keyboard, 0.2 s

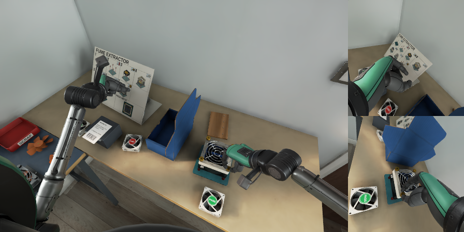R 201 579 272, 0 100 0, -49 0 87, 11, tips 13 37 124, 24 56 125, 8 70 132, -10 40 66, -21 39 59. L -188 406 512, 56 64 52, 68 0 -74, 8, tips 15 -31 124, 15 -63 125, 7 -44 75, -10 -40 66, -21 -39 60. Base. Head 15 48. Camera 712, 0 74 67, 100 0 0

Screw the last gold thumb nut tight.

R> r1 s1 x6 middle -1 -10 -5
